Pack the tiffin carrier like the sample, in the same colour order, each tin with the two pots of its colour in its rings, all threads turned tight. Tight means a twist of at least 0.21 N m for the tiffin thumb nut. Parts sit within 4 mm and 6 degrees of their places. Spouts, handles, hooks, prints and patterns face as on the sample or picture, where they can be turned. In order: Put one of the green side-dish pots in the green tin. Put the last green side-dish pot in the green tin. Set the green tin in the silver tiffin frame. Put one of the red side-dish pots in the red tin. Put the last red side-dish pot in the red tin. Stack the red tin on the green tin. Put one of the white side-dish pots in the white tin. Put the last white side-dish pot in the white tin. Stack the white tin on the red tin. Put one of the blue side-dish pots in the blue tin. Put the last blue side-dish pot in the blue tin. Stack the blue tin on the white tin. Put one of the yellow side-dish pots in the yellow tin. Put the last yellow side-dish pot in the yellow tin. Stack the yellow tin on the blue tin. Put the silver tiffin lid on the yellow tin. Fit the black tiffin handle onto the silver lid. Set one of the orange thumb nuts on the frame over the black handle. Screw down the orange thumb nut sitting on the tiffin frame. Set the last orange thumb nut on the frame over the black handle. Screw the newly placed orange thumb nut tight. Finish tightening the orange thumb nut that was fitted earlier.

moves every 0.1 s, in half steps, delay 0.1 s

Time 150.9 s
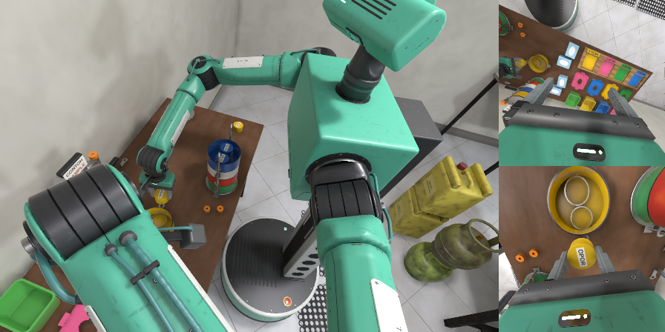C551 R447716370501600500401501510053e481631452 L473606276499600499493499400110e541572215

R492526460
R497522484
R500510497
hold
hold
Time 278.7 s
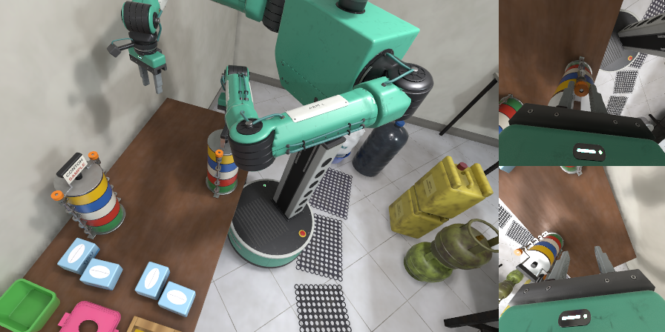C551 R441632432500600500420500559050e451573524 L510671439500600499597500475027e520599348

L503498500502592499500
L503498500500610500500
L503498500500614500492e492468506
L503498500500614500500
L503498500500614500500
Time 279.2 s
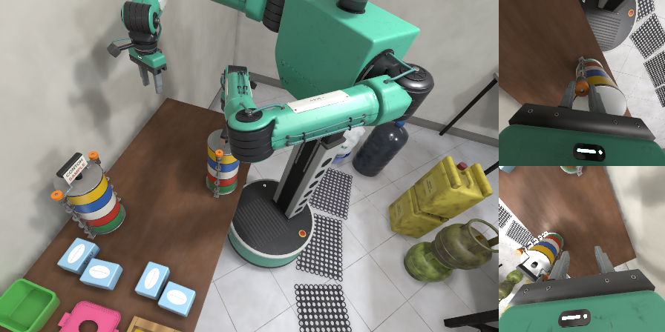C551 R441632432500600500420500559050e451573524 L510671439500600500527500404026e519592349

L503498500500614500500e494472505
L503498500500616500500
L503498500500616500500
L503498500500614500500
L503498500502614499500e497476505
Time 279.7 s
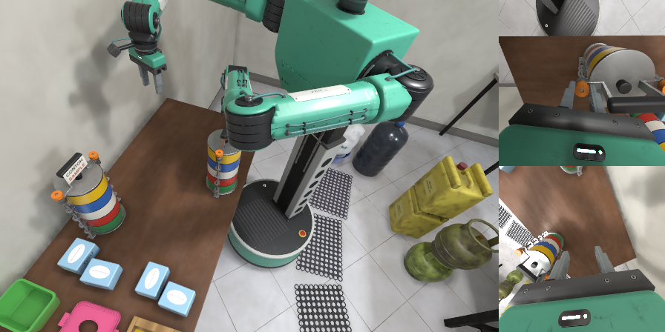C551 R441632432500600500420500559050e451573524 L510671439500600499431499427026e517586351

L503498500502614499500
L503498500500614500500
L503496500500614500500
L504496502500614500500
L504496502500614500500e496480508
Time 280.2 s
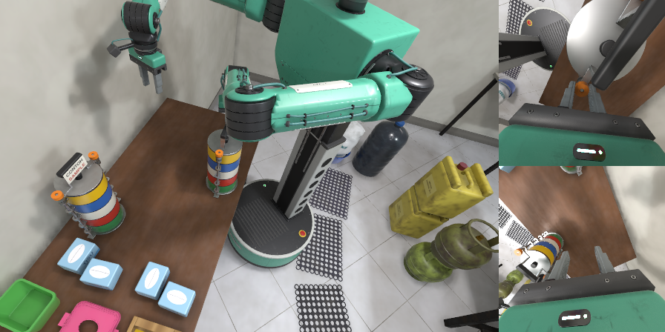C551 R441632432500600500420500559050e451573524 L510671438500600499401500512026e517581353

L504496502502614499500
L504496502502614499500
L504496502500614500500
L504496502500614500500e498484510
L504496502500614500500
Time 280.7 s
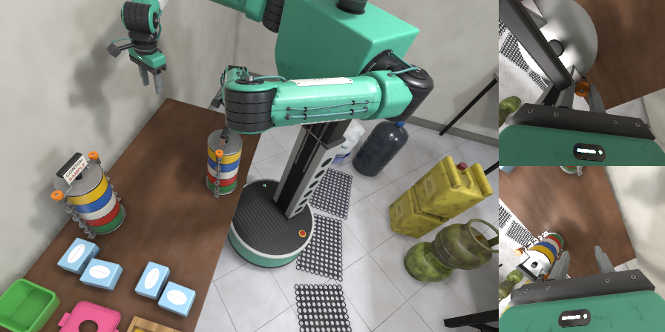C551 R441632432500600500420500559050e451573524 L510671439500600500459500591026e516577354

L504496502500616500500
L504496502500616500500
L504496502500614500500e500490506
L503496500500614500500
L503496500500614500500e500488500
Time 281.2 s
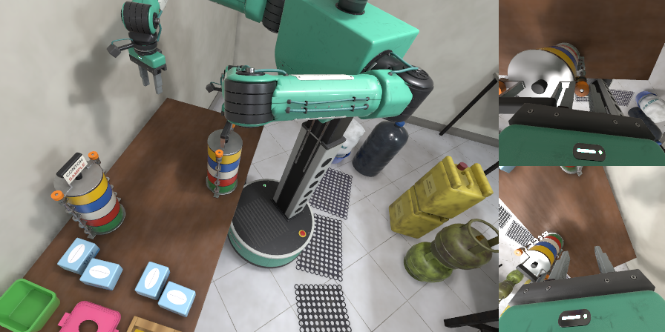C551 R441632432500600500420500559050e451574524 L510671439500600500566500575026e516574356

L503496500500614500500
L503496500500606500500
L503494500500568500500
hold
L503494500500504500500
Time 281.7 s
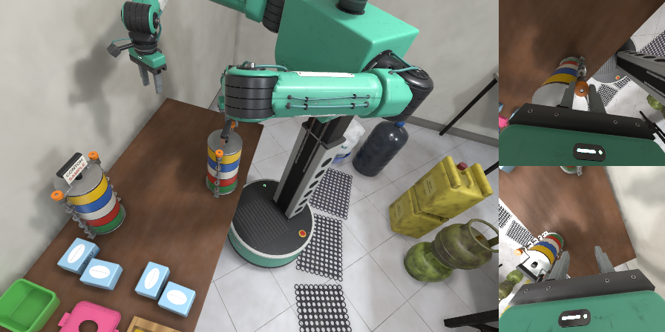C551 R441632432500600500420500559050e451573524 L510671439500600499597500524026e516573357

hold
L503496500500500500510
L503496500502492499507e500496503
L503498500502478499500e500500497
L504500499500444500500
L504500499500408500500
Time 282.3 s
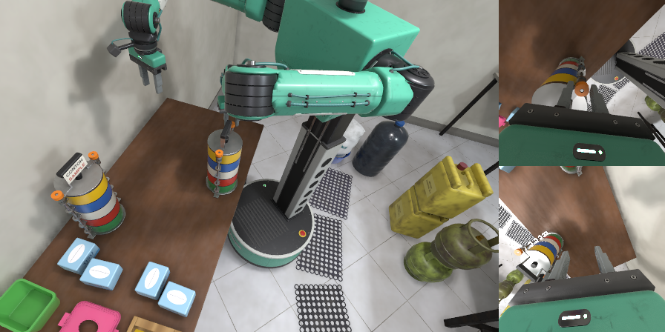C551 R441632432500600500420500559050e451573524 L510671439500600500594500535033e516573356

L503498497500390500500e502510493
L503500497500386500500
L504500499498386501500
L503498500498386501500e499508496
L503498500500386500500
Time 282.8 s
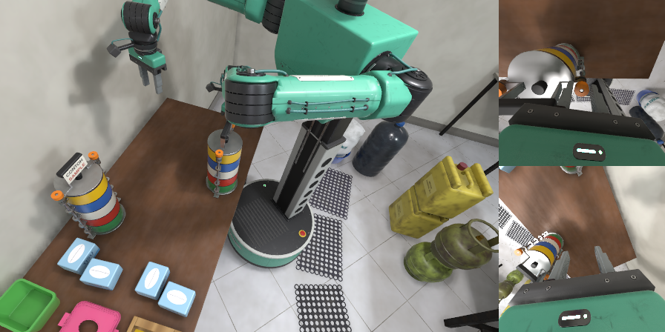C551 R441632432500600500420500559050e451573524 L510671439500600500522500598033e516575355

L504500499500386500500e502510493
L504502499500386500500
L502496499500386500500
L502494499500386500500e500512494
L504500499500386500500
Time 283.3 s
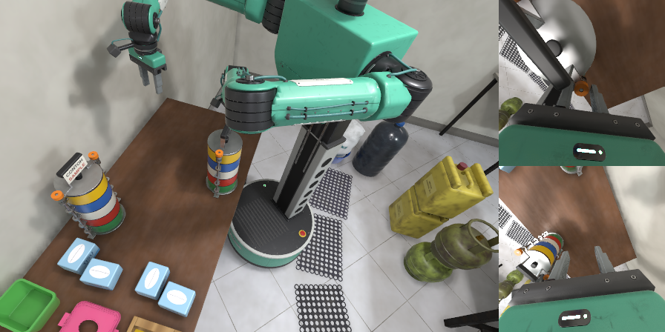C551 R441632432500600500420500559050e451573524 L510671439500600500428500569033e516579353

L504500499500386500500
L504500499500384500500e502516496
L503498500500386500500
L503498500500386500500
L503498500500386500500
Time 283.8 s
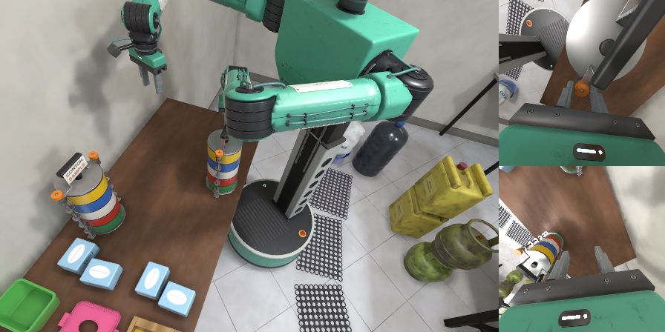C551 R441632432500600500420500559050e451573524 L510671439500600500404500473033e517583352

L504500499500386500500e504518492
L504500499500386500500
L502498499500386500500
L503498500500386500500e505526493
L503498500500386500500
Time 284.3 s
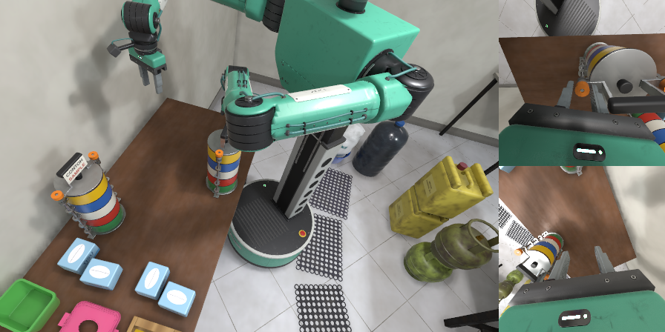C551 R441632432500600500420500559050e451573524 L510671439500600500474500403033e518589350

L504500499500386500500e505522493
L503500497500386500500
L504498499500386500500
L503498500500386500500e508530494
L502498499500386500500
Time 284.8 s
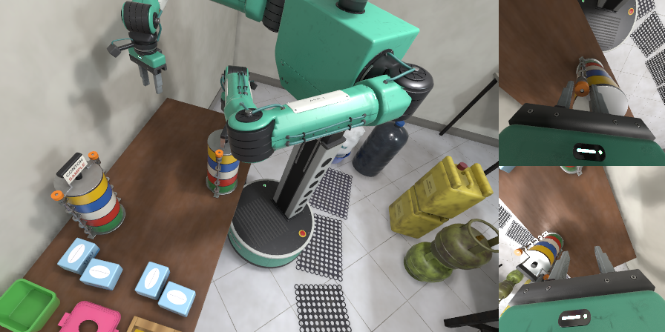C551 R441632432500600500420500559050e451573524 L510671439500600500570500428033e520596348

L503500500500392500500e507528496
L504500499500430500500
hold
hold
hold
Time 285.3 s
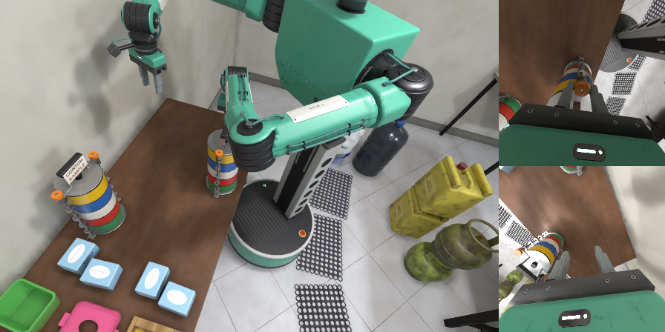C551 R441632432500600500420500559050e451573524 L510671439500600500598500482033e521600347

L503498500498508501492
L503498500498516501500
L503500500500526500492
L503500500500540500500
L503500500500570500500
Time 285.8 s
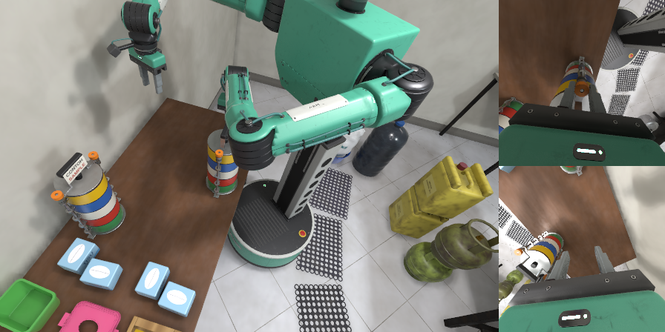C551 R441632432500600500420500559050e451573524 L510671439500600499593500464026e520598348

L503500500502596499500e494474502
L503500500502610499500
L503500500500614500500
L503500500500614500500e494474505
L503500500500614500500
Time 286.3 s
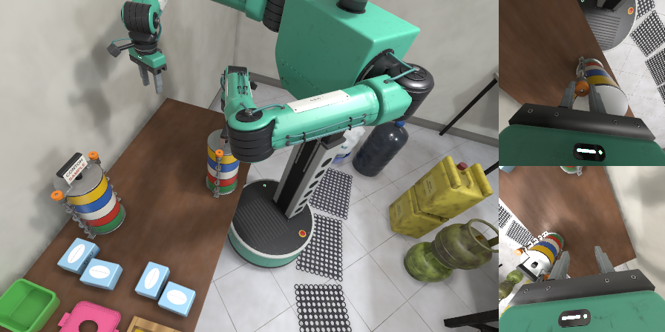C551 R441632432500600500420500559050e451573524 L510671439500600500534500406026e518591349

L503500500500614500500e494470508
L503498500500614500500
L503498500500614500500
L503498500500614500500
L503498500500614500500e497480505
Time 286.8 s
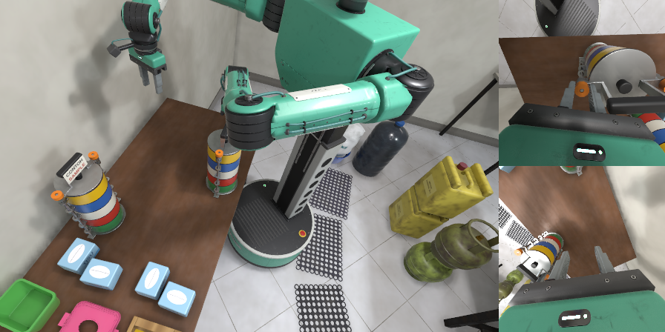C551 R441632432500600500420500559050e451573524 L510671439500600499430500429026e517585351

L503498500500614500500
L503498500500614500500
L503498500500614500500e498484504
L503498500502614499500
L503498500502616499500e497480505
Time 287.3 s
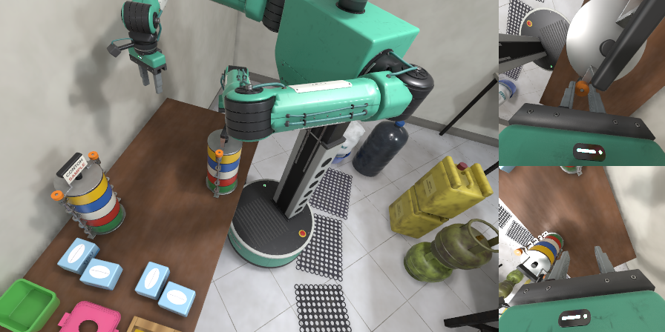C551 R441632432500600500420500559050e451572524 L510671439500600499403500523025e516580353

L503498500500616500500
L503498500500614500500
L503498500500614500500
L503498500501608502500e500488503
L503498500501570502500
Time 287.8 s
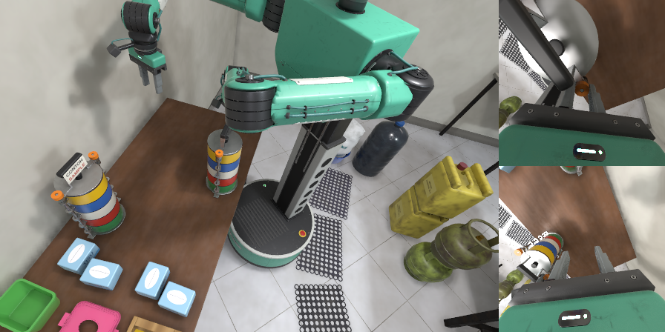C551 R441632432500600500420500559050e451573524 L510671439500600499459501591025e516577355

L501498502500530500500
hold
hold
hold
L501498502501544502500
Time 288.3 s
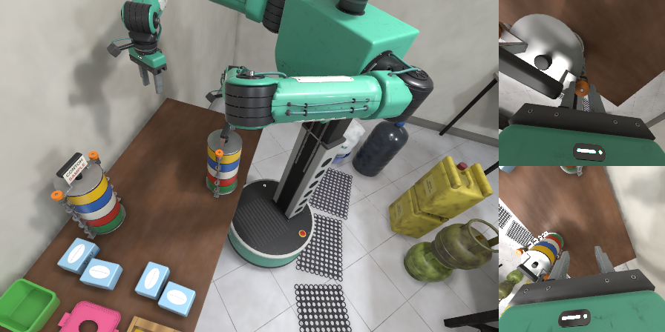C551 R441632432500600500420500559050e451573524 L510671439500600499479501598025e516576355

L501496502501578502500
L501496502501564502500
hold
hold
hold
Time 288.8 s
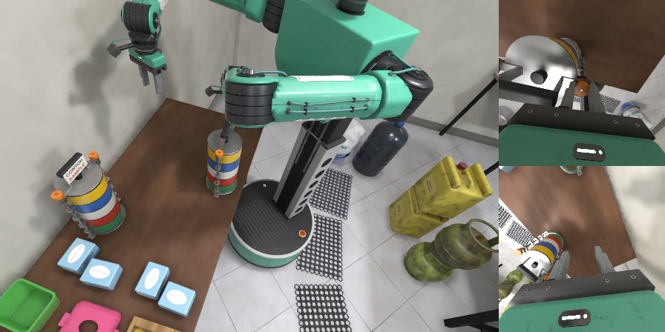C551 R441632432500600500420500559050e451573524 L510671439500600499517501599025e516575355

L501496502500544500500e500494503
L501496502500580500500
L501496502500564500500
L501496502501528502500
hold
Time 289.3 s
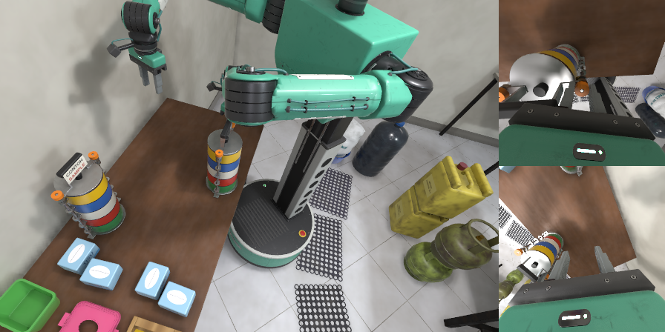C551 R441632432500600500420500559050e451573524 L510671439500600499552501586027e516574356

hold
L503498500502502499510
L503498500502502499507
L504498499
L504498499
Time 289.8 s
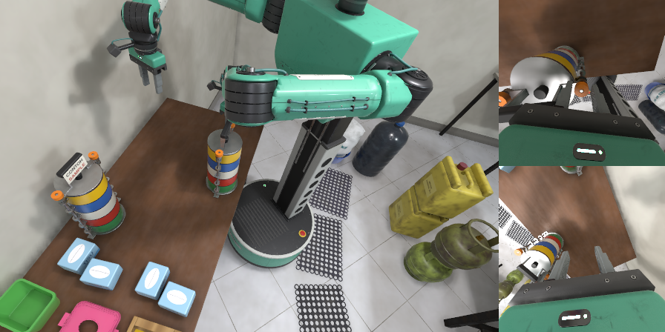C551 R441632432500600500420500559050e451573524 L510671439500600500553500585033e516575355

L504494499
L503474500
L503446500
L502414499
L502396496498496501500
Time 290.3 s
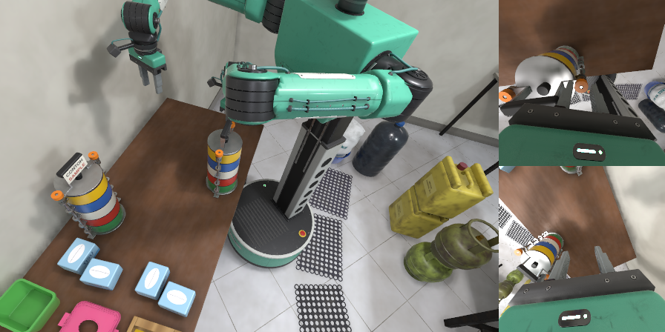C551 R441632432500600500420500559050e451573524 L510664439500600500554500584033e517569353

L501398489498478501500e516440479
L499416483500454500500e519446473
L496442477500426500500e518460475
L498464476500404500500e516468479
L497476474500394500500e515472480
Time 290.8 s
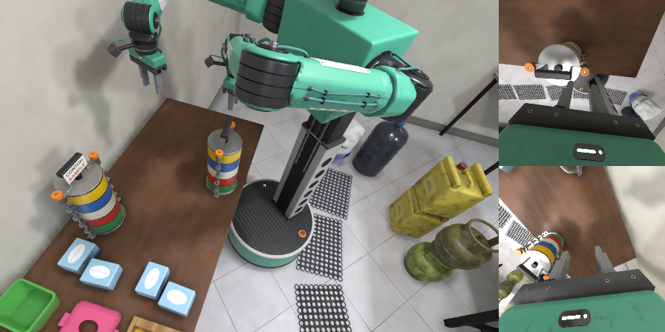C551 R441632432500600500420500559050e451573524 L509643435500600500516500599033e522556348

L498484476500394500500e514474483
L497490474500394500500e514474486
L498494476500394500500e513478487
L498496476500392500500e513478487
L498498476500392500500e512480490
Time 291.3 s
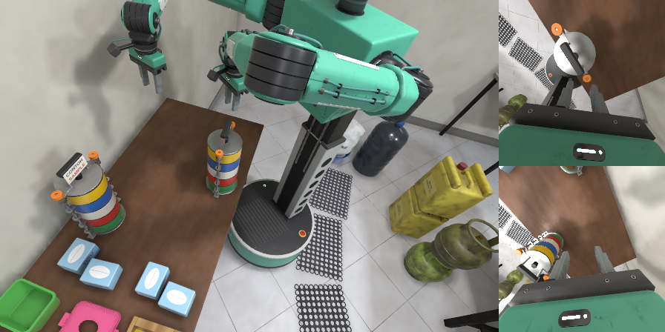C551 R441632432500600500420500559050e451573524 L507640428500600500421500562033e525548344

L499498477500392500500e512478493
L499500477500394500500e512478493
L498500478500394500500e512476495
L498502478500392500500e512476498
L498502478500392500500e512476498
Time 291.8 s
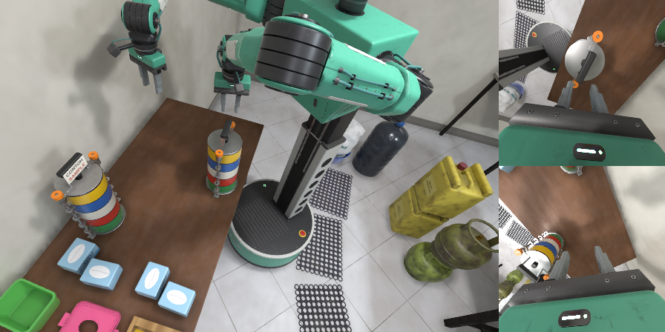C551 R441632432500600500420500559050e451573524 L506640423500600500402500479033e529542343

L499504477500394500500e512476498
L499504477500394500500e511476501
L498504478500392500500e509474505
L498504478500390500500e511474507
L498504478500392500500e511474509
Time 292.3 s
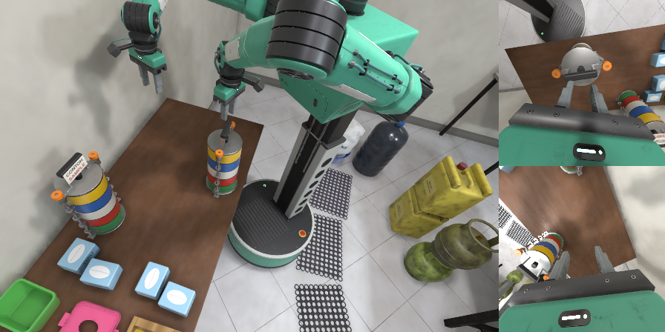C551 R441632432500600500420500559050e451573524 L504642417500600500472500404033e532534344

L498506476500392500500e512474511
L498506476500392500500e510472515
L499508474500392500500e510472515
L498508473500392500500e510472518
L497512471500392500500e508474522
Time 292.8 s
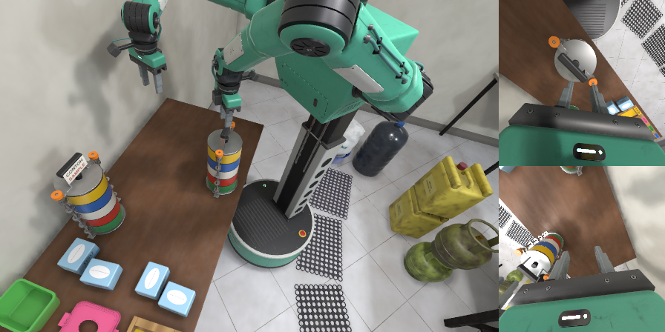C551 R441632432500600500420500559050e451573524 L503644411500600500557500418033e535526349

L494514468500398500500e506478523
L494524461500422500500
L494532455500448500500
L496536464500474500500
L499532480
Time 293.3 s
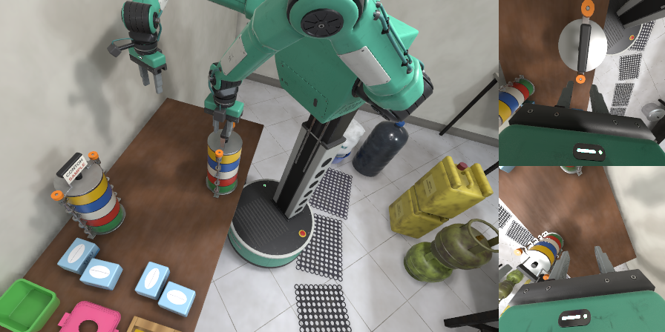C551 R441632432500600500420500559050e451573524 L501650401500600500597500474033e535524351

L502520493
hold
hold
hold
hold
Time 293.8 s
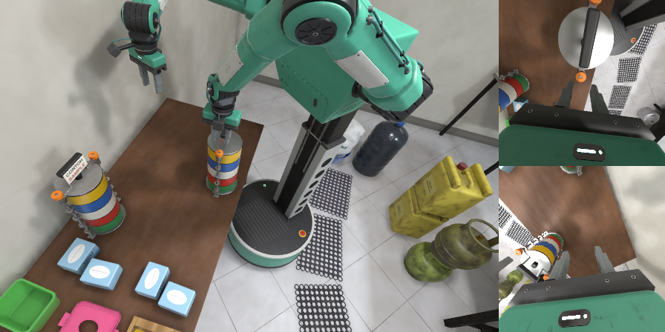C551 R441632432500600500420500559050e451573524 L501654400500600500597500475033e534526351

hold
hold
hold
hold
hold
L502518499e488522489
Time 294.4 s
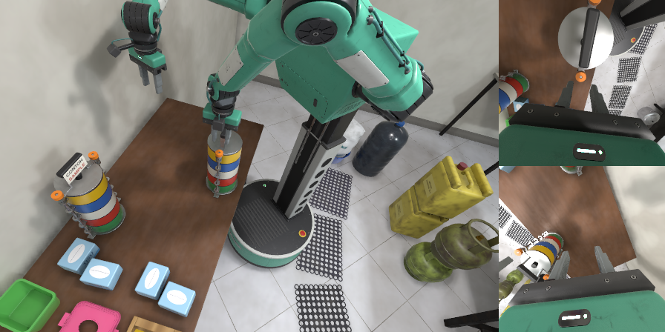C551 R441632432500600500420500559050e451573524 L500654400500600500597500475033e534526351

L500538494e479544481
L502550496e474560475
L500552497e475564474
L503548500e478562474
L504542499e484558474
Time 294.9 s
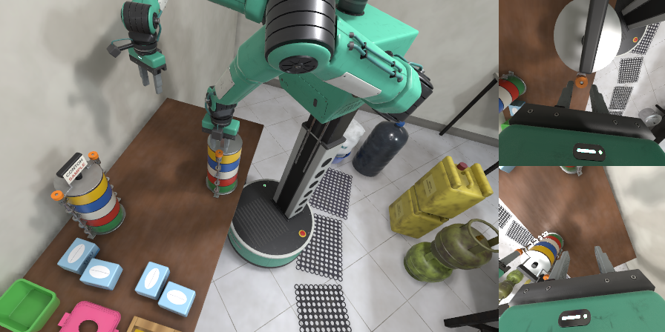C551 R441632432500600500420500559050e451573524 L500666399501600500597499475033e528539346

L504532499e488550476
L504524499e492540481
L503512500e495522491
Le497510497
hold
